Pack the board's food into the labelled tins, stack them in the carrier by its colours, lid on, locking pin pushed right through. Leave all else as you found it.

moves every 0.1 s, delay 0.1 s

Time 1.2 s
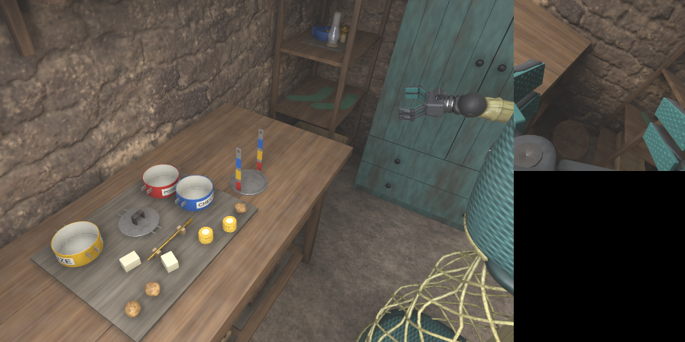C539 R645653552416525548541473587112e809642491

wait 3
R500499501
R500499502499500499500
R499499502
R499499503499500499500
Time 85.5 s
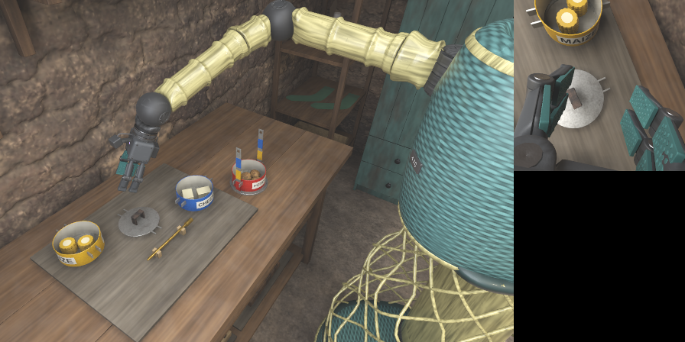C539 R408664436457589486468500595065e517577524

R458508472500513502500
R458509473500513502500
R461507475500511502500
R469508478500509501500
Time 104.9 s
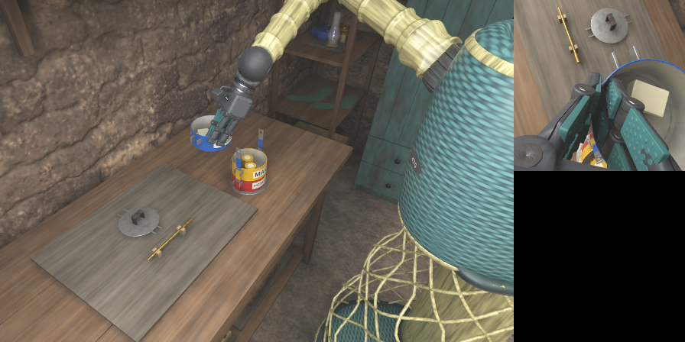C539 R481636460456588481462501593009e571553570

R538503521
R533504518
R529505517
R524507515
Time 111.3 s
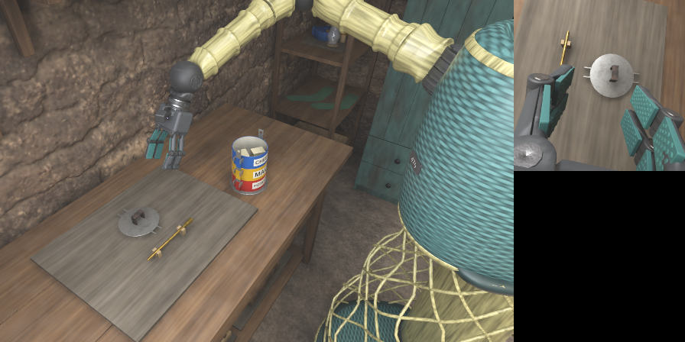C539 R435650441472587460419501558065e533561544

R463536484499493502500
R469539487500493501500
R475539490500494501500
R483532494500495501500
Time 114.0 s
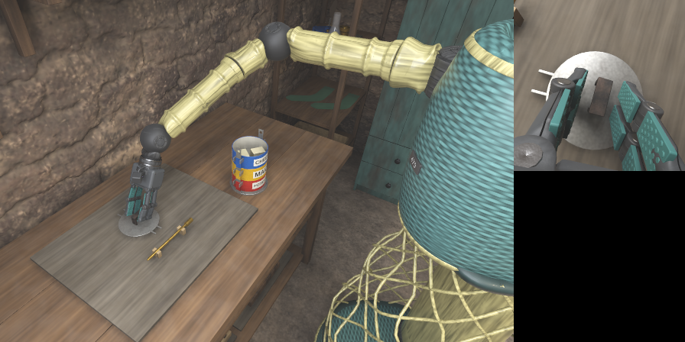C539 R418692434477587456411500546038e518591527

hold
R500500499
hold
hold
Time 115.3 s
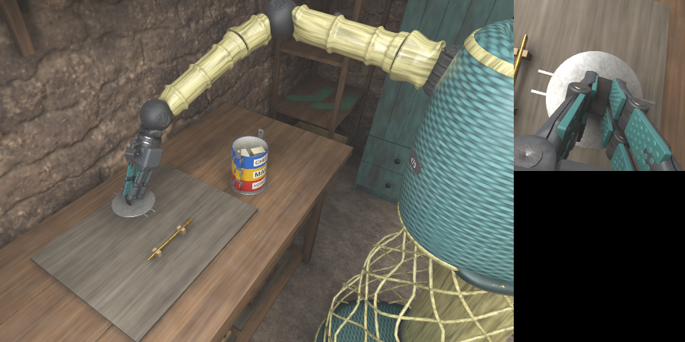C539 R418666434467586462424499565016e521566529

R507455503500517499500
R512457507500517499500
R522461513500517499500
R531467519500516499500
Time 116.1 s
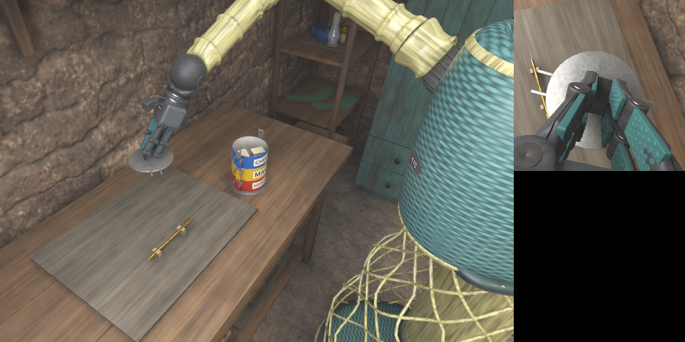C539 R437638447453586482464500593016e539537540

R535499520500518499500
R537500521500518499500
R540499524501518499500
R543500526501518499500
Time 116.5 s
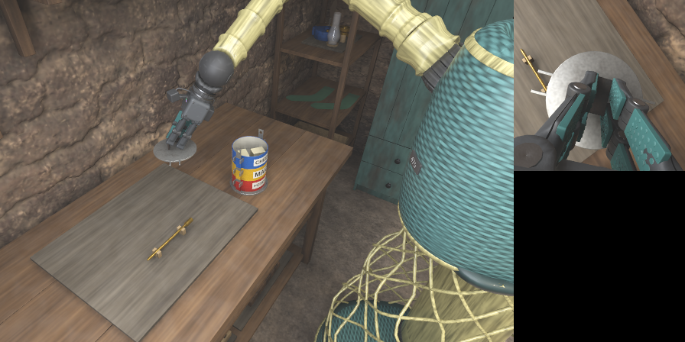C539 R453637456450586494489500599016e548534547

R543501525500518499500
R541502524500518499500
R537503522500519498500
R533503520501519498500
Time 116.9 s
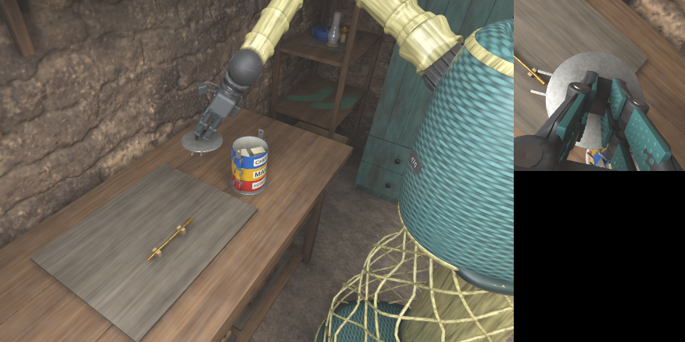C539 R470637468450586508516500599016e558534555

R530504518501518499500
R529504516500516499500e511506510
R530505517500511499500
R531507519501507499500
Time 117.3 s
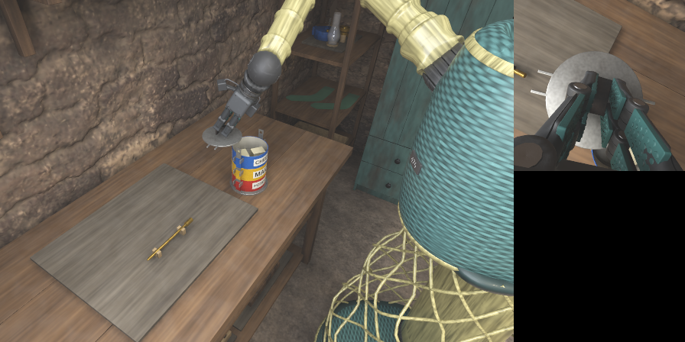C539 R483638476454587520540501592016e564536560

R530508518501506499500
R527508515500505499500
R523508512500505499500
R519508511500505500500
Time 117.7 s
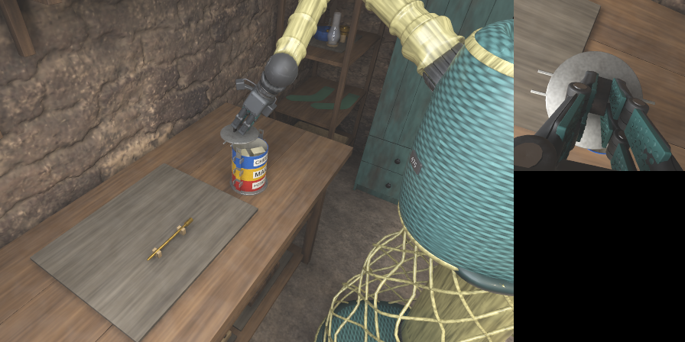C539 R495641483456587523547500588016e573540567

R515507509501504500500
R510506506500503500500
R506503502500502499500
hold
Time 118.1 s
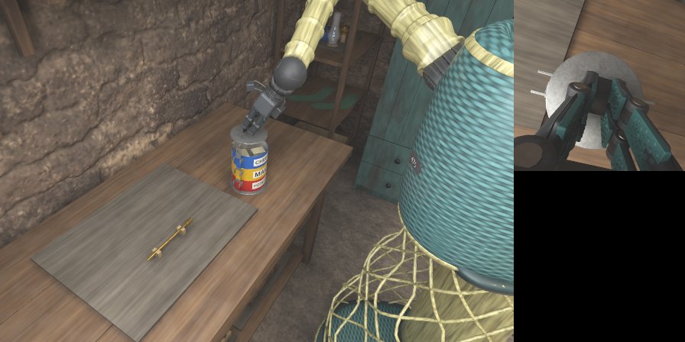C539 R501644487458587526552500585016e576543569

hold
hold
R501503498501500501500
R501506496
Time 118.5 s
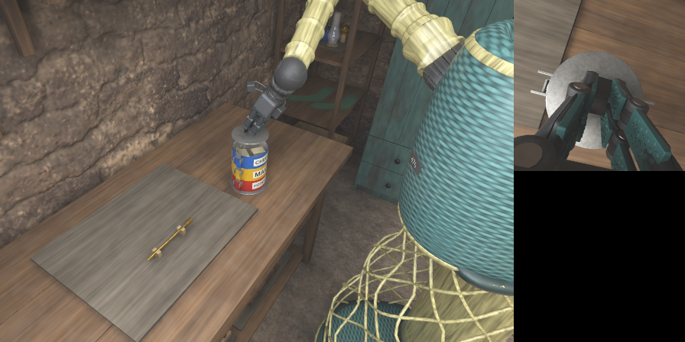C539 R501644487458587526553500585016e575542569

R500504496501500501500
R500501498
hold
hold
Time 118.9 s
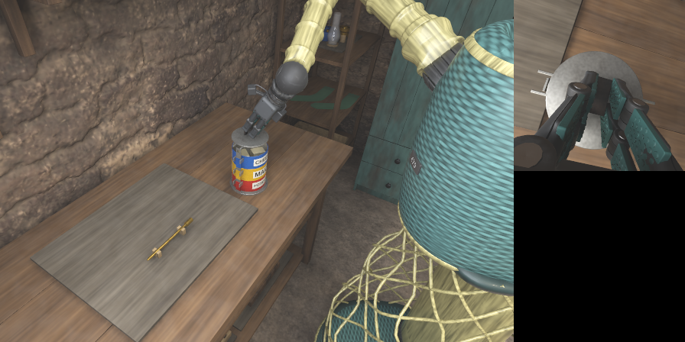C539 R502646486457586527553499585016e573542568

R500501500500501500500
R499502500
R500505499
R500508499
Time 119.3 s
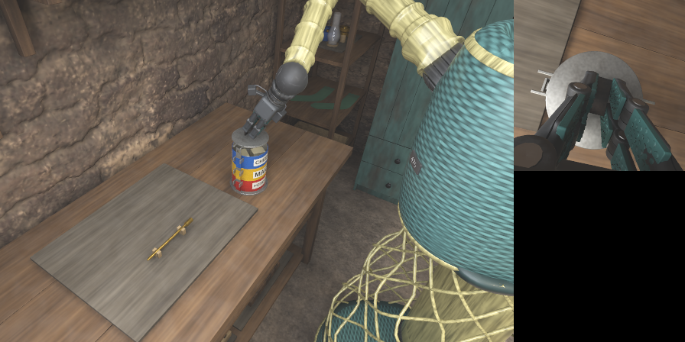C539 R501647486457586528553499585016e572543567

R500506500
R500502500
hold
hold
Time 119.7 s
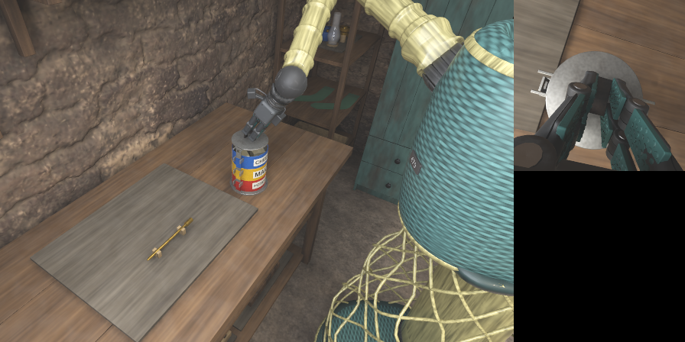C539 R501649486457586528553499585016e571544567

hold
hold
R500499499
hold
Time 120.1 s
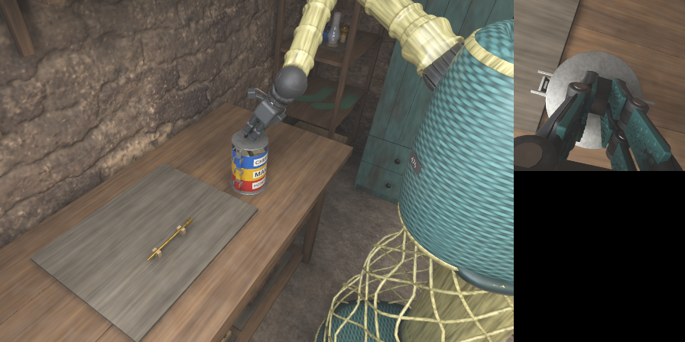C539 R501649486457586528553499585016e571543567

hold
R500499499
hold
R500501499
R500506499
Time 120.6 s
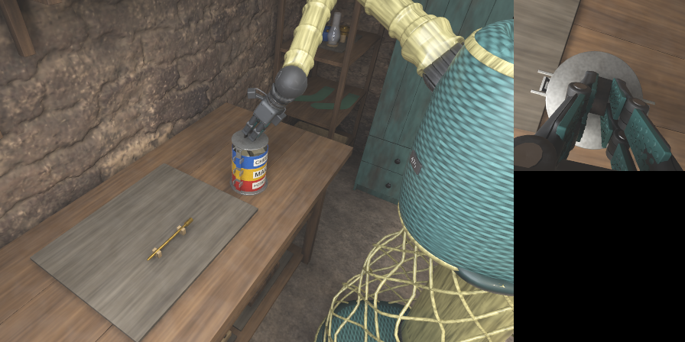C539 R501649486457586528553499585016e571543567

R500511499
R500512500
R500509500
R501507499499500500500
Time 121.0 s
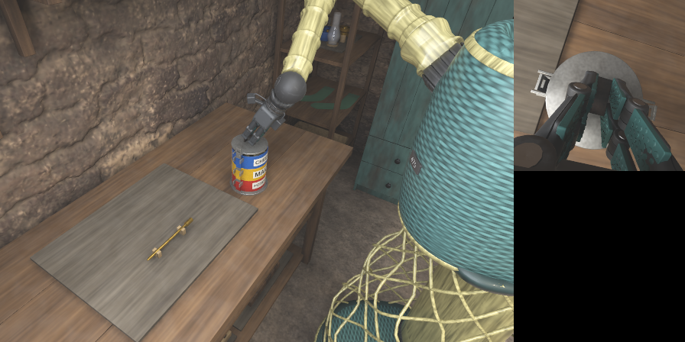C539 R501654486457586528553499585016e569545567

R501507499
R500504499500500500500
hold
hold
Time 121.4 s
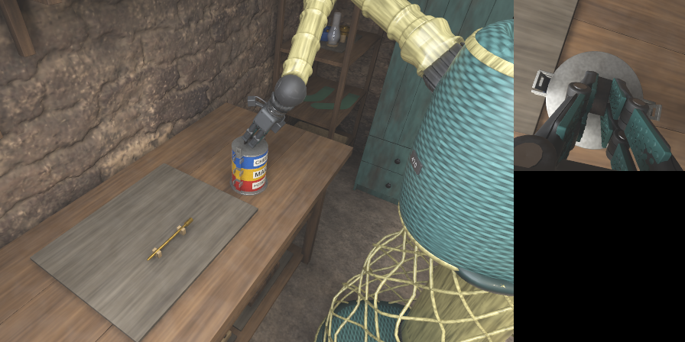C539 R501655486457586527553500585016e568546566

hold
R500501500500500499522
R500500500
hold
hold
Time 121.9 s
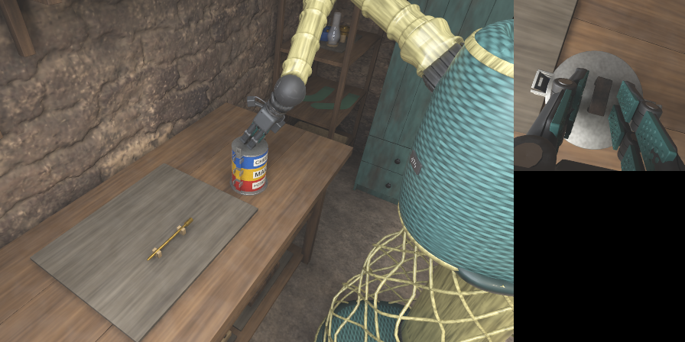C539 R501655486458586528553499585038e568546566

hold
hold
R500499499
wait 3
R500487499
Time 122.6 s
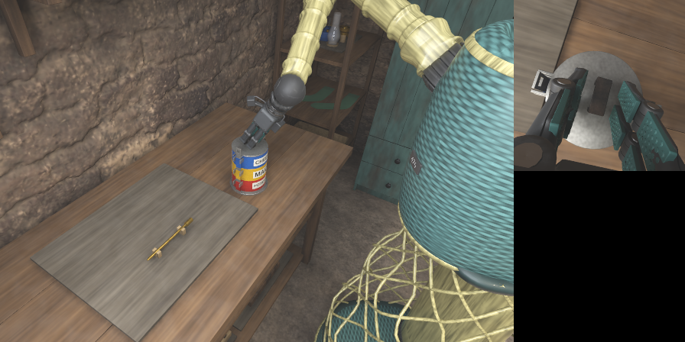C539 R501655486458586527553499585038e568546566

R499475499
R496472494498504499500
R491477489497508498500
R485486484496512496500
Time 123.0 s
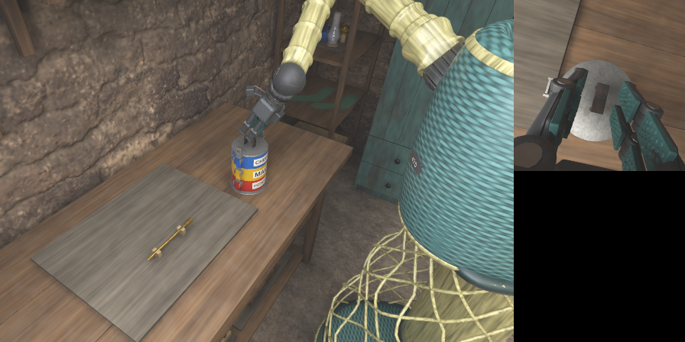C539 R500644484460588528558501581038e569540565

R482493480495515494500
R481496478495516494500
R482496478494516495527e471496478
R483497479494516495500e475499481
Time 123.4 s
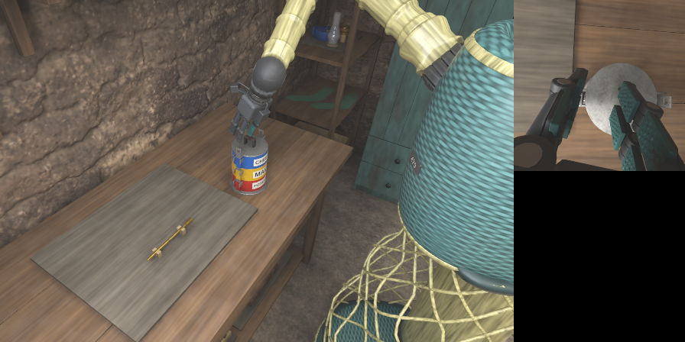C539 R492642475474592528576501566043e557536555

R482498481494517495500e476499481
R481498479494516495500e477500481
R480498477493516496500
R480500476493516497500
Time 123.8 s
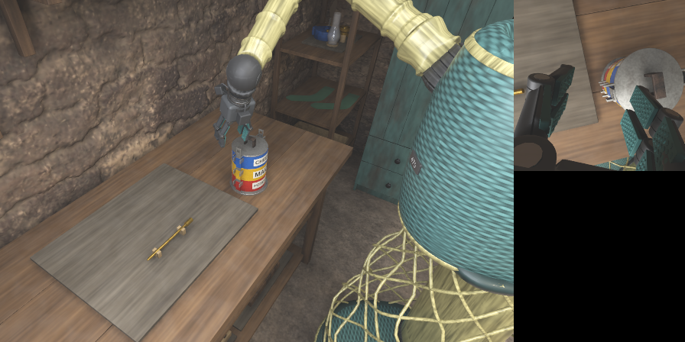C539 R484641465488596524589500545065e546536546

R479503476493516498500
R480513477492516498500
R481520479492516498500
R485521483492516500500
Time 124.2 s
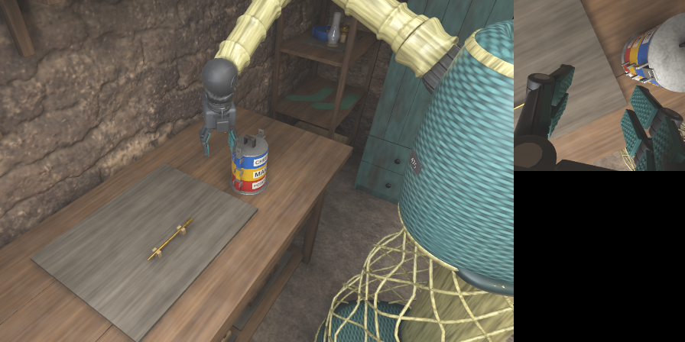C539 R475646455497599516598500522065e537539539

R488519487492516501500
R490518489492516502500
R491520489492516502500
R490522488492516502500e494520503
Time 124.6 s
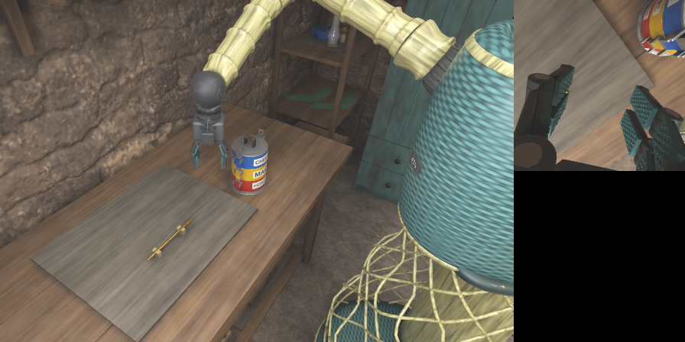C539 R471655450498600505600502497065e533546538

R489523488492516502500
R490524489492516502500
R491524489492515502500
R493518491494511502500
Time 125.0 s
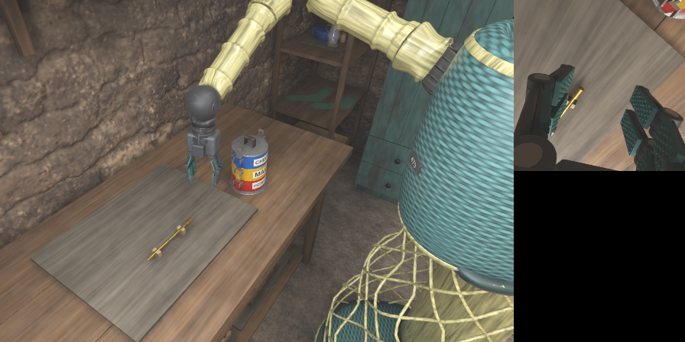C539 R466665445495600494596503473065e530554537

R496512494496507501500
R497509495497506501500e497501497
R497509494497505500500e494490489
R499511490497504500500e488462468
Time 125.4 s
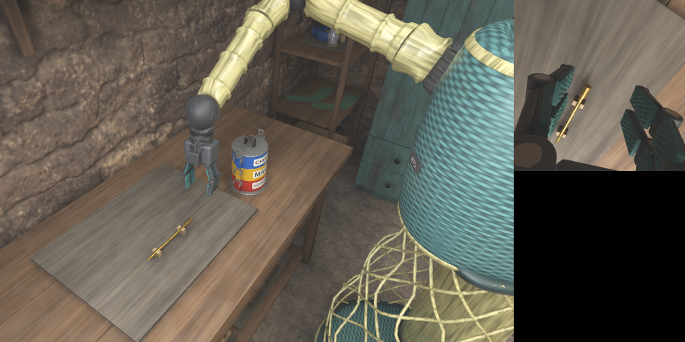C539 R464670442494599489593502463065e528554535

R497510493497506501500e486438448
R493510496497509501500e486443442
R491513495496511501500e486461446
R494514496496509501500e489478459
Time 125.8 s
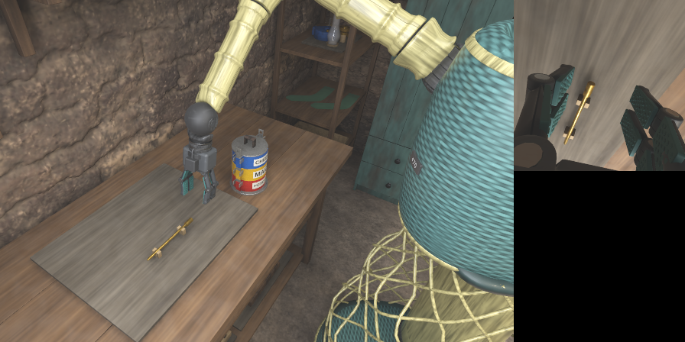C539 R462676439491598485588500452065e522533513

R495510497497506501500e493489474
Re496496488
R500500499
hold
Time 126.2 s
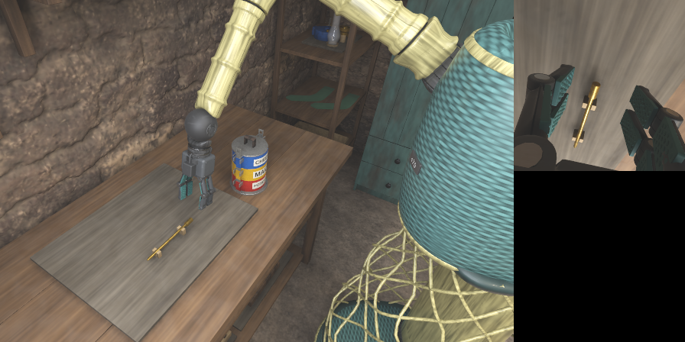C539 R461678439490598483585500448065e520530506

hold
R498509498500500500463e495501488
R496518495e489503477
R495524494501500500500e485508472
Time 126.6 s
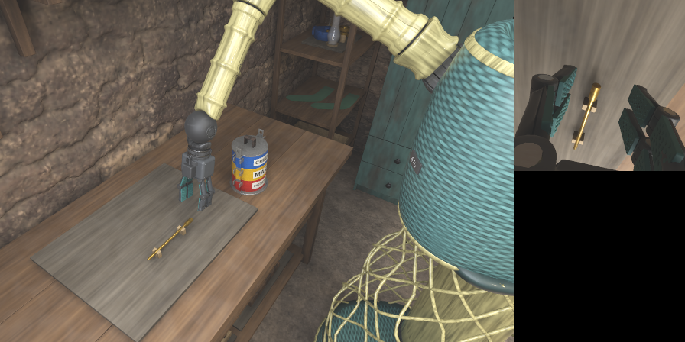C539 R460682438490598482585500448039e518531501

R496525494e486507472
R497524496e487508473
R498520497e490506477
R499516497e492506482
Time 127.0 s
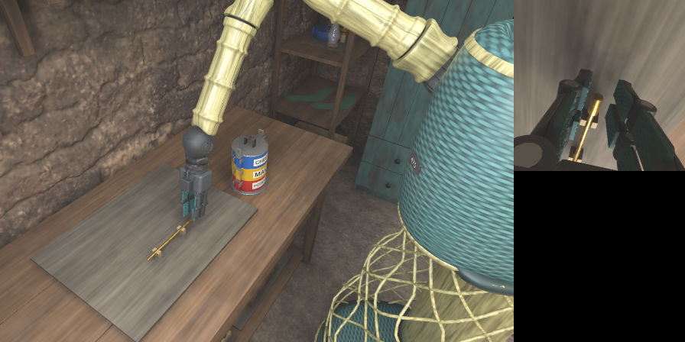C539 R459693436490598483585500447028e513535490

R499511497e494505487
R499506499
hold
hold
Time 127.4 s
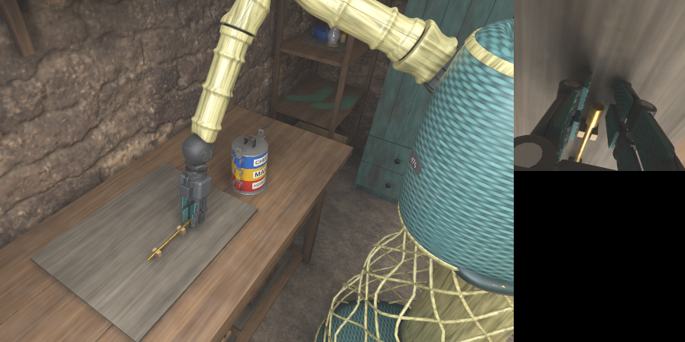C539 R458696436490598483585500447028e511536487

R501499500500500500472
hold
hold
hold
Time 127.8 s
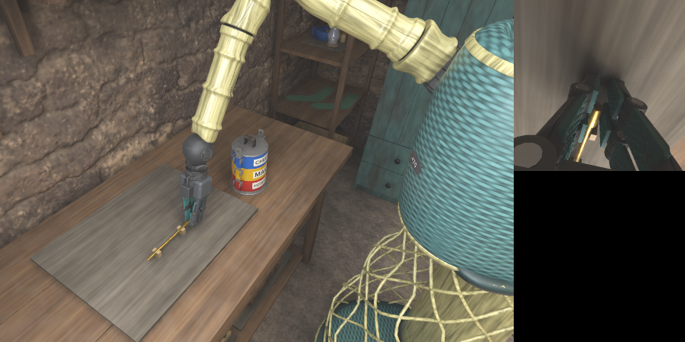C539 R458696436490598483585500447013e511536487

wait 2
R500486499e505487495
R500472499e510475495
R499458499501500502500e516466499
R500451500501500502500e520463502
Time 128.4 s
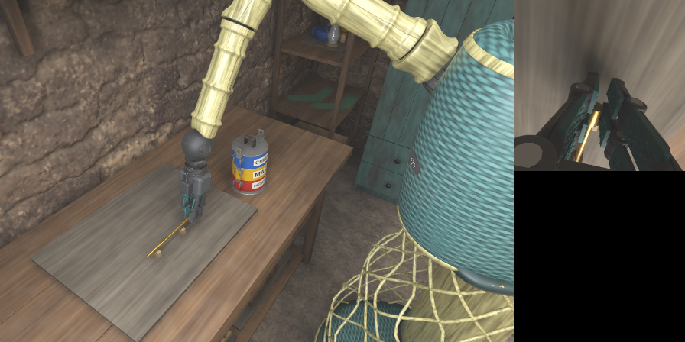C539 R458688435489598483585500447013e515527486

R501447501501500502500e523461503
R501445501502500502500e526460505
R504445505502500503500e529460507
R509447511502500503500e533461510
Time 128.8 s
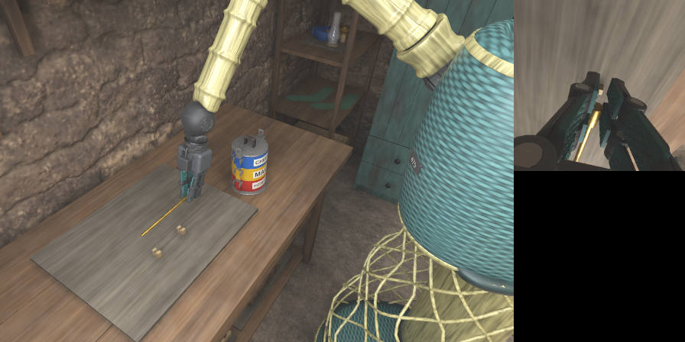C539 R458665436486598486585505447013e526509487

R516454521501500503500e536464516
R522462530501500502500
R528473538501500502500
R531483542502500501500
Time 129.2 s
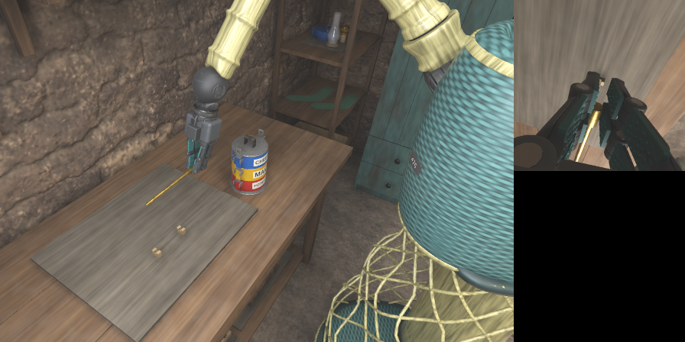C539 R466646447481597488584510447013e542495496

R533490544502500502500
R533493544502500502500
R533497545502500503500e528482508
R533499545503500503500e525481501
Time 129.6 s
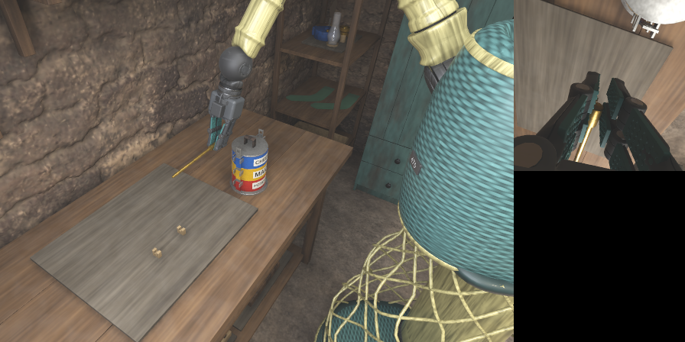C539 R480642466478597490584514448013e556486503

R533499545503500502500e525484504
R533499545502500502500e526488510
R533500545502501503500e526491513
R534501546502501503500e526492513
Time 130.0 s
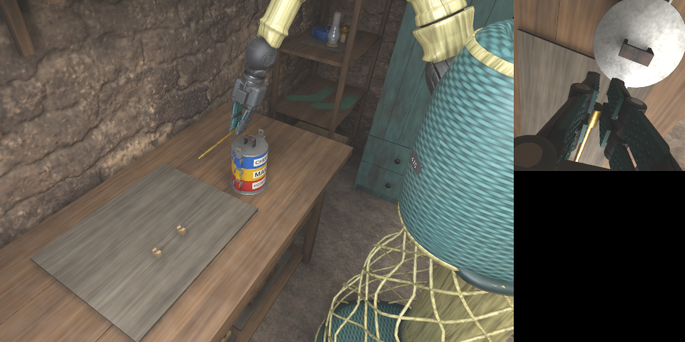C539 R494642486473596493583519448013e567481508

R534500545502500502500
R533500544503500502500
R533500545503500502500
R533501545503500502500
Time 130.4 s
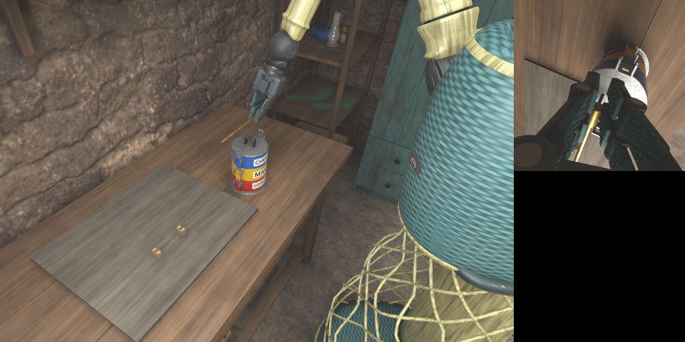C539 R508642506469595495583524449013e580479516

R533501546503500503500
R533503546503501504500
R531504543
R529505540501500501500
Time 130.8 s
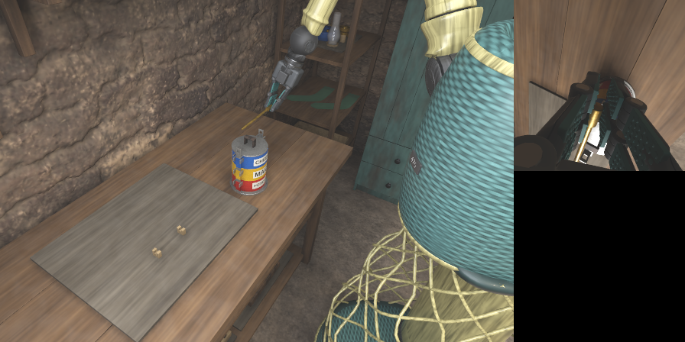C539 R522643526465593498581530449013e592479524

R528508538501500501500
R525512535
R519514528502500501500
R514517520e479504499
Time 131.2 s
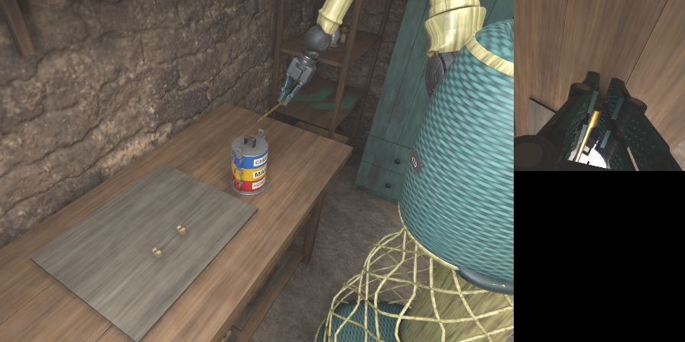C539 R534647542463593498581531450013e603484537

R508519510e459503489
R503520503e451506487
R500518500e456507488
R499514498e467508492
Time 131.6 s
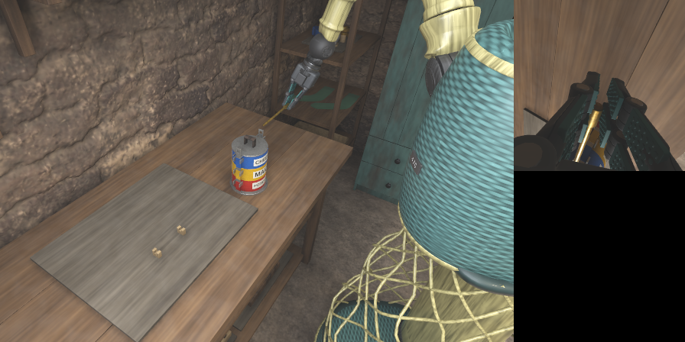C539 R537655546463593500581532450013e585487532

R499507498e483505496
R500501498e496502499
Re502500501
Re502500501
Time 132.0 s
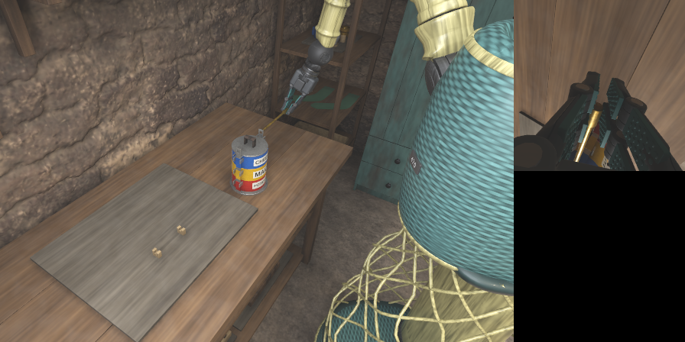C539 R536658545463593500581532450013e580488530

Re502500502
Re502500502
R500499499
R500499496
